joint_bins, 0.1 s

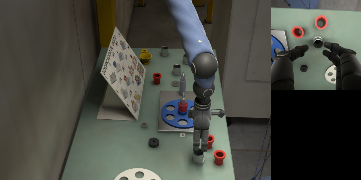R joints 93 0 -112 108 -69 -3 114, 540 188 924, -1 -1 -100, 12 99 -1, 47, tips 0 -36 176, 15 34 178, -15 34 178. Torso joints 818. Base. Camera 762 1292 2009, 2 -80 -60, -100 0 -3

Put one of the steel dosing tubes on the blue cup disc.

127 127 127 127 128 128 128 79 128 128 128 128 128 128 128 128 128 126 128 128 128
